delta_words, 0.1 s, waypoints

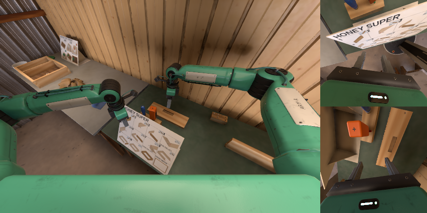R 58 517 467, -7 99 -12, 15 13 98, 68. L -189 487 308, 0 100 0, 51 0 -86, 48. Base. Head 0 50. Camera 1574, 0 77 64, 100 0 0

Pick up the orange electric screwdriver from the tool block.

R left 5 tipnear 1 cw 6 tipright 1 L right 0 tipaway 0 B500500500
